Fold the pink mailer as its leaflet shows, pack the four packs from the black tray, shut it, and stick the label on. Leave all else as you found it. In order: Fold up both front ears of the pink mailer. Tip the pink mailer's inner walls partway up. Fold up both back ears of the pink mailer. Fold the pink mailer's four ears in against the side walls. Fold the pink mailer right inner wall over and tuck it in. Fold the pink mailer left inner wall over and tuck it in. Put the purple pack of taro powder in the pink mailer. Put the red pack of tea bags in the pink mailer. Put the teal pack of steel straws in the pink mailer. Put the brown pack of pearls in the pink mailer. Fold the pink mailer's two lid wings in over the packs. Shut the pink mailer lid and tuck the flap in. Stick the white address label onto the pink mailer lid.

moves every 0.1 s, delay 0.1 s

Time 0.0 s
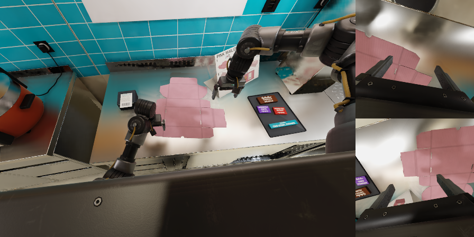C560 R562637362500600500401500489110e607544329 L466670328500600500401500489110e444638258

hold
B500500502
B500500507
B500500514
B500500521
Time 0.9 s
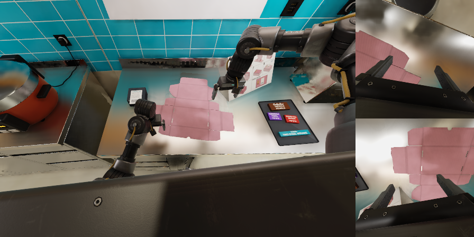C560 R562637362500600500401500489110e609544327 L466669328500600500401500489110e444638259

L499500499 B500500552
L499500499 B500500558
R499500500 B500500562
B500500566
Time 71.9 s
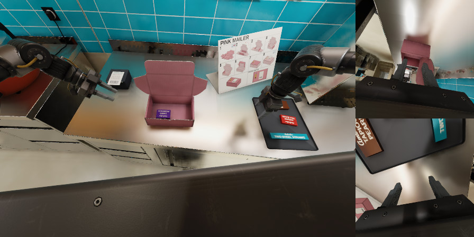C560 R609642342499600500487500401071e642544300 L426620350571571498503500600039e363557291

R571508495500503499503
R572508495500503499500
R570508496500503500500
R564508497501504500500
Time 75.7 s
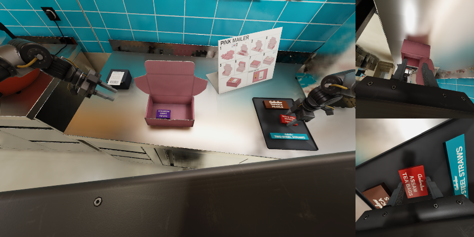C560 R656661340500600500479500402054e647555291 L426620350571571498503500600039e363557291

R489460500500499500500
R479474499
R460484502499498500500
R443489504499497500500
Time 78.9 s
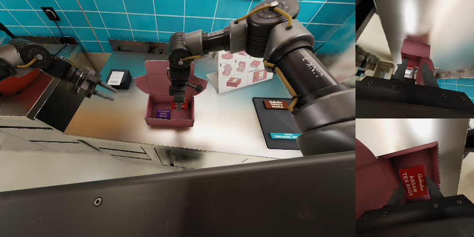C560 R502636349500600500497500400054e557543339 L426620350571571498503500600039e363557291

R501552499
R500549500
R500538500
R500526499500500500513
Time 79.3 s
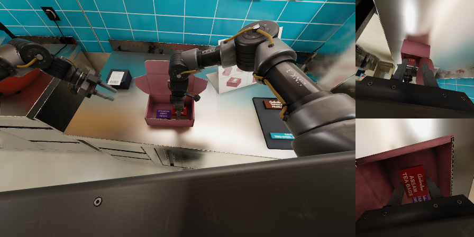C560 R502654349500600500497500400054e554556338 L426620350571571498503500600039e363557291

R500512499
hold
R500500500
hold
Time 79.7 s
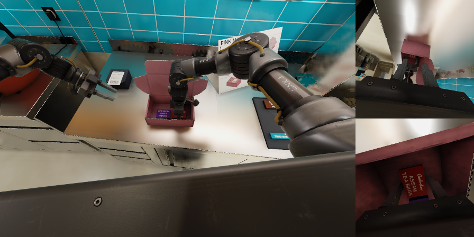C560 R502661349500600500497500400067e553561338 L426620350571571498503500600039e363557291

hold
R500477500e504480502
R500455500e508465503
R502442500e510459504
R505446499e512463502
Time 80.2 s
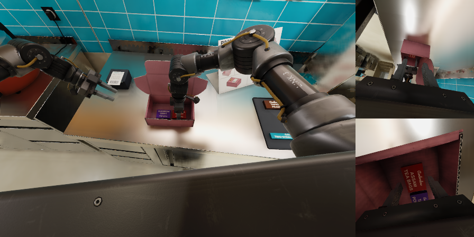C560 R502653349500600500497500400067e555554338 L426621350571570498503500600039e363557291

R511460499e515470501
R519477499
R539491498
R557497497
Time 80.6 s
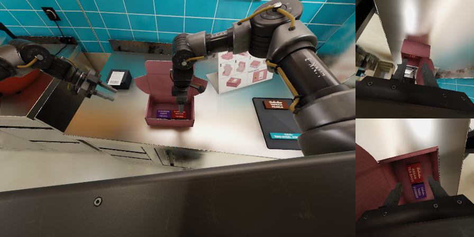C560 R506637348500600500497500400067e561543339 L426621350571570498503500600039e363557291

R568499496
R570499495
R570500494e566495484
R567501492500500500497e562495480
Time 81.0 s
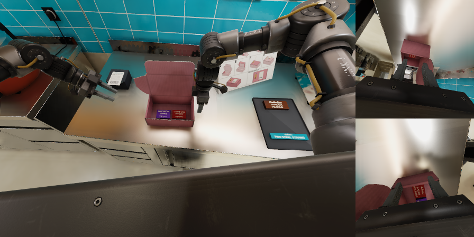C560 R531636347500600500497500400067e585542337 L426621350571571498503500600039e363557291

R567503489500500500497
R566505485
R566508482
R566508480500500500497
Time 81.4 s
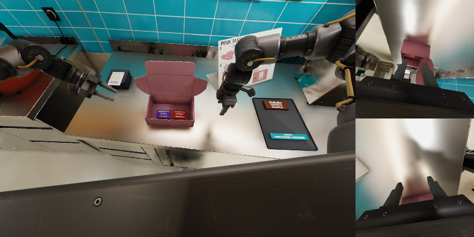C560 R558637343500600500497500400064e611541327 L426621350571570498503500600039e363557291

R565509480e553503458
R565509480
R564508480
R565508480500500499496
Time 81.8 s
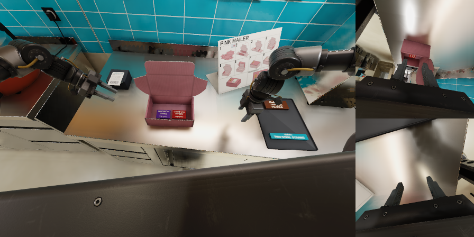C560 R584641335499600500497500400061e633543310 L426621350571570498503500600039e363557291

R565508480
R565509480
R565509480
R565509480500500500495
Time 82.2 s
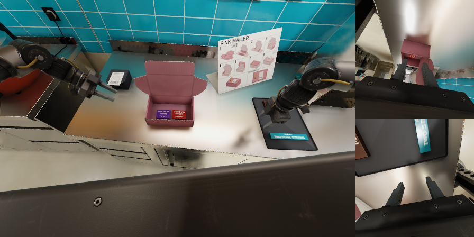C560 R611644327500600500497500400057e649547288 L426621350571571498503500600039e363557291

R565509480
R563508480
R556507483
R544506487500500499500
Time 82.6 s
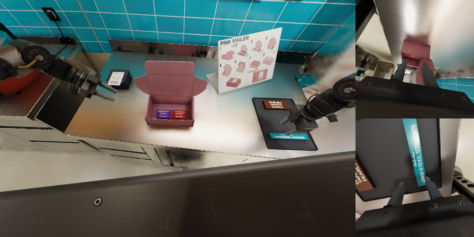C560 R637648319499600500497500400052e656550269 L426621350571571498503500600039e363557291

R525503493
R509501497
hold
hold
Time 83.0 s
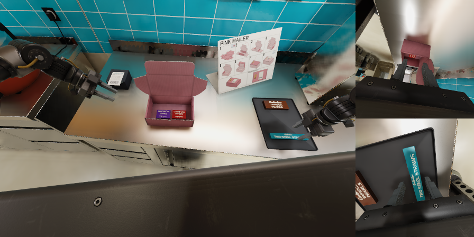C560 R649649315499600500497500400052e658551263 L426621350571571498503500600039e363557291

hold
R497514500
R494528500
R495532500
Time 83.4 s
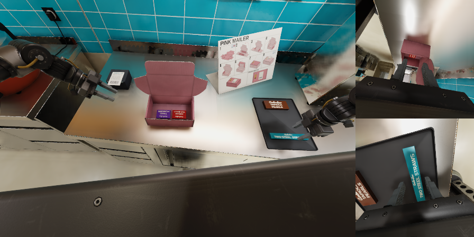C560 R649651316500600500497500400052e658551264 L426621350571571498503500600039e363557291

R498526500
R499515500
hold
hold
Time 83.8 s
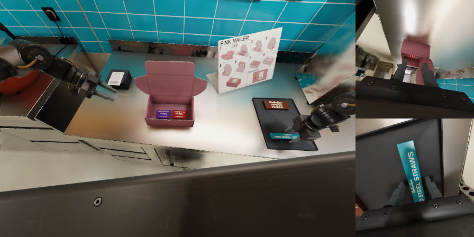C560 R647662315500600500497500400052e656553269 L426621350571571498503500600039e363557291

R500499500500500500472
hold
hold
hold
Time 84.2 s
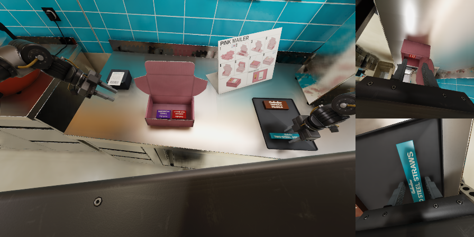C560 R647662315500600500497500400049e656553269 L426621350571571498503500600039e363557291

hold
hold
hold
hold
R498480500500500500490
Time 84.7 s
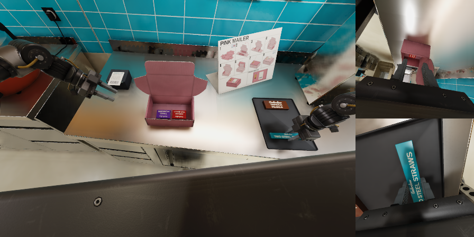C560 R647662315500600500497500400031e656553269 L426621350571571498503500600039e363557291

R496461501
R491460502
R481473505
R461483512
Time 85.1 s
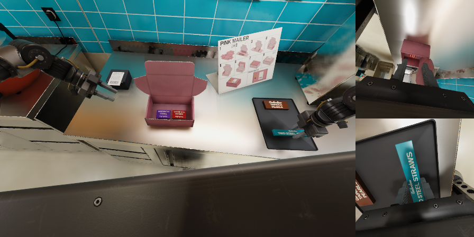C560 R646651316500600500497500400031e657551264 L426621350571571498503500600039e363557291

R443488520
R434490522
R431491522
R432491521
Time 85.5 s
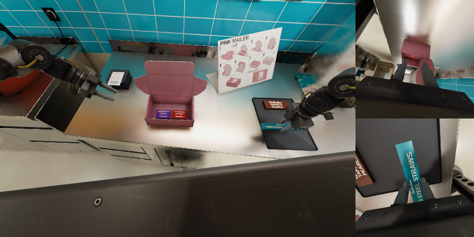C560 R626645322500600500497500400031e654550276 L426621350571571498503500600039e363557291

R432491521e471495557
R433491521e466492557
R432490522
R432490522
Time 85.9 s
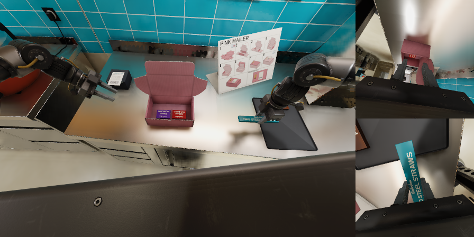C560 R598641331500600500497500400031e642548299 L426621350571571498503500600039e363557291

R431490522e449490552
R431491521e444485549
R432491521e439486544
R431492518e438491538
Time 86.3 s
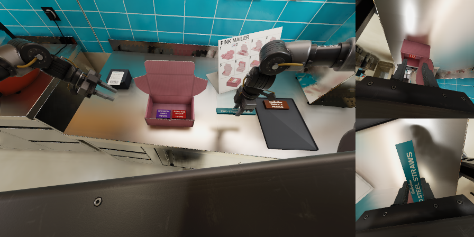C560 R571637340500600500497500400031e622544320 L426620350571571498503500600039e363557291

R430495515
R430498510
R429500506e433497522
R428501504e428492517
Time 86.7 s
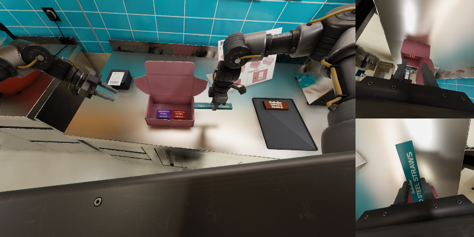C560 R543636346500600499497499400031e596543334 L426621350571571498503500600039e363557291

R428500504e430494512
R428500504e432501507
R430501504e431505501
R438502503e439506497
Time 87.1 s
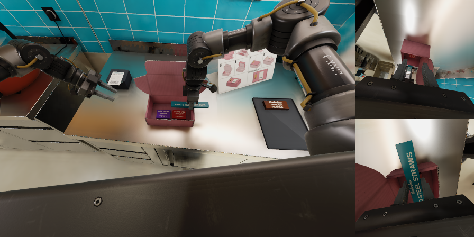C560 R513636348500600499497499400031e568541339 L426621350571570498503500600039e363557291

R449501503e451504495
R470500502
R489500500
R500500500
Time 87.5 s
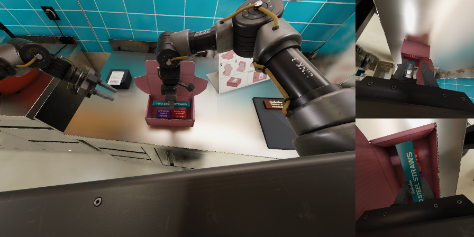C560 R493636349500600500497500400031e548542337 L426620350571570498503500600039e364557291

hold
hold
hold
R502503500
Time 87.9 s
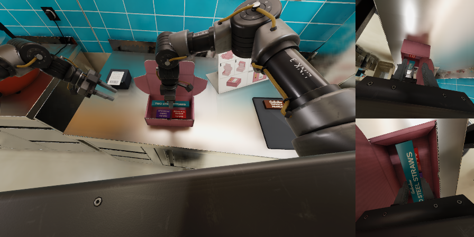C560 R492636349500600500497500400031e547542337 L426620350571571498503500600039e363557291

R506508500
R506522500
R503535500
R500541500
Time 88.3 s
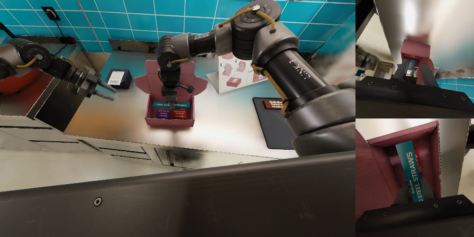C560 R494640349500600500497500400031e548545338 L426620350571571498503500600039e363557291

R499536500
R499528500
R501519499501501500513
R501510499
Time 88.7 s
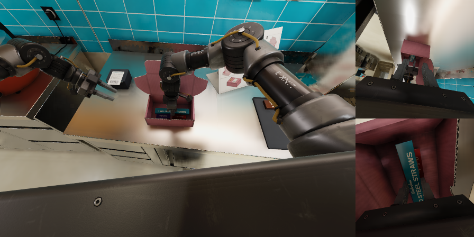C560 R494654349500600499497499400031e546556337 L426620350571571498503500600039e363557291

hold
R500500500
hold
hold
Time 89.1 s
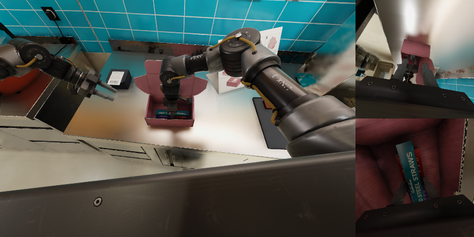C560 R494657349500600500496500400044e545558337 L426620350571571498503500600039e363557291

hold
hold
R501500500
R501500500
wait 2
R501477500e504482502
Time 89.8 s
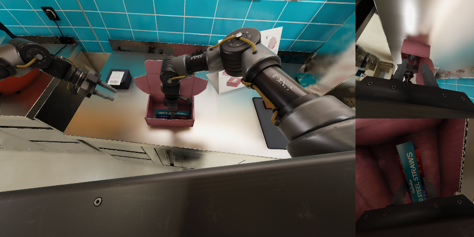C560 R494657349500600500496500400044e546558337 L426620350571571498503500600039e363557291

R501455500e506466504
R502448500e509461503
R505458498
R512471498
